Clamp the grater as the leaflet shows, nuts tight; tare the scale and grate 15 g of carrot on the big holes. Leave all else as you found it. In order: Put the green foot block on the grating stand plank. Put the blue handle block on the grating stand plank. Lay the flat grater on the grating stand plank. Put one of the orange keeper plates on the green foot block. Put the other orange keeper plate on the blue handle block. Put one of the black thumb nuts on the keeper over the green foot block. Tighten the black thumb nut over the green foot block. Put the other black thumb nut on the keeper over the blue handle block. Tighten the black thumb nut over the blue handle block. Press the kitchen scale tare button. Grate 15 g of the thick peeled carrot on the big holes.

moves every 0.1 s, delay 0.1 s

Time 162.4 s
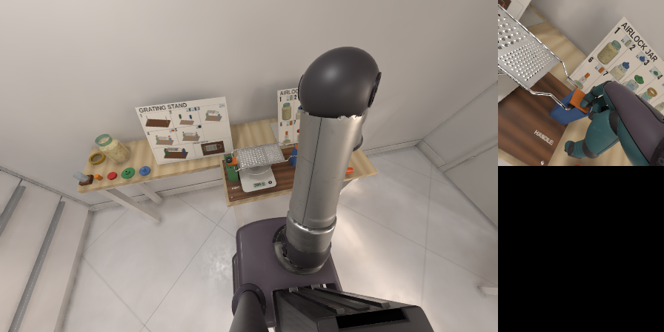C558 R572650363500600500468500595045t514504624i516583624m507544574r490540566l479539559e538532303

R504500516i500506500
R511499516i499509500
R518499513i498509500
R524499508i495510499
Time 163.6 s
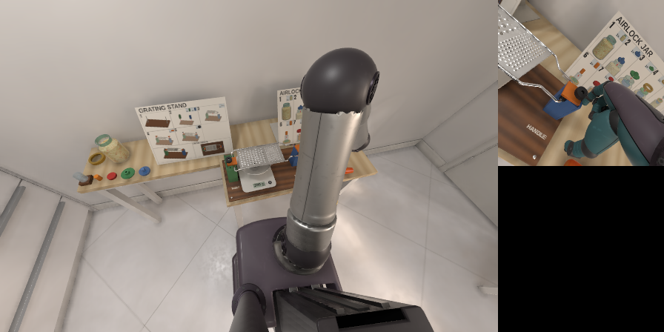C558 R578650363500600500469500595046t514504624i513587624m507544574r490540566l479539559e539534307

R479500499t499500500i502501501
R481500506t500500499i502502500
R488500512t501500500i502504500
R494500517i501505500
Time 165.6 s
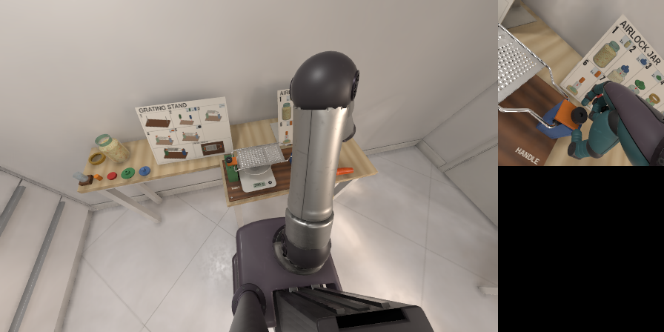C558 R572652375500600500468500595029t516518610i515580618m507544574r490540566l479539559e537537312

R500507502501501500500t500500495i501495493m500500501r500500501l500500501
R501505500t500501499i500502500r500500501l500500501
Rt500510497i502489493m500500498r500501498l500500498
Rt500503499i500500498m499500500r500500499l501500500
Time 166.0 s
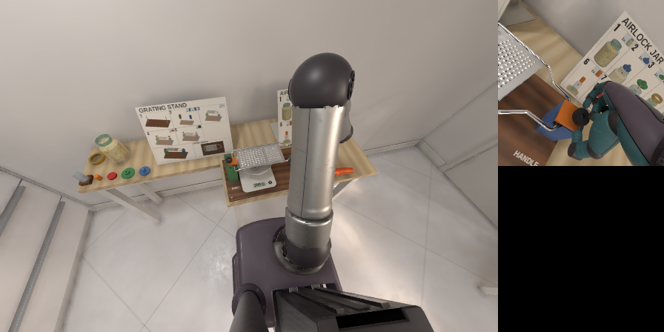C558 R572654376500600500469500595025t516519608i516575610m507544574r490540566l478539560e537539314

Rt501502498i500500498r500500501
Ri500496501m500500501l500500501
Ri501495500
Rt501503500i501495500
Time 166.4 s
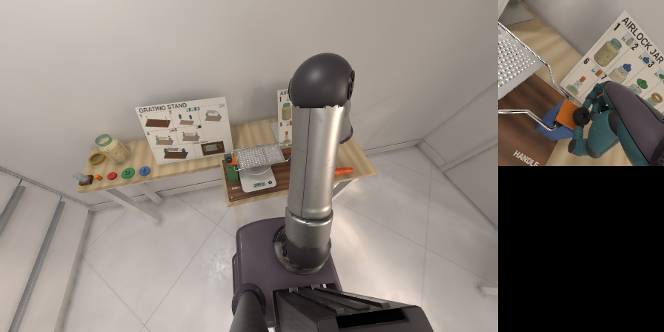C558 R572655376500600500469500595018t517523606i517569607m506544574r490540566l479539560e537539314

Rt501504500i501495500
Ri499500500
Rt500503500
Rt500505498i501492497m500500499r500500499l500500499
Rt501514494i503483492m500500497r500500497l501500497
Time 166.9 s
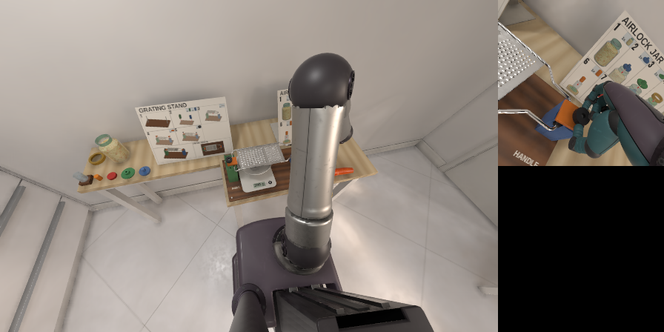C558 R572655376500600500469500595014t517527606i517568608m506544574r490540566l479539560e537539314

Ri503483492
Rt501512495i503486493m500500497r500500497l501501497
R500499499500506500500t501515494i503484492m500500497r500500497l501500497
R500499499500514500500t501517492i503482490m500500497r500500497l500500498
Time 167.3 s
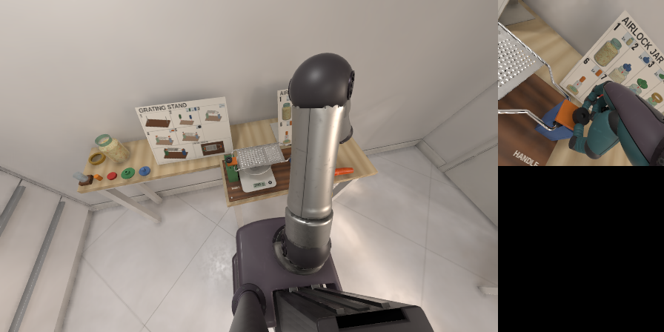C558 R572655376500600500469500595012t518527606i518566607m506544570r490540563l479540556e537539314

R500499498500522500500t502518491i504481489m500500497r500500497l500500498
R501500498500526500500t503520491i505479489m500500497r500500497l500500498
R501499498500527500500t504523489i505477487m500500497l500501498
R501500498500528500500t505524488i505476486m500500497r500501498l500501498
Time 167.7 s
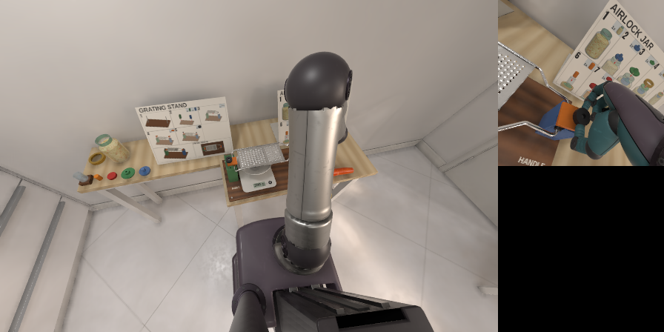C558 R572655376500600500490500599012t515528606i517566608m506544566r490540559l479540553e534538312

R501500498500528500500m500500497r500501498
R501500498500528500500m500501498l500501499
R501500498500524500500
R501500498500518500500r499501499l500501499
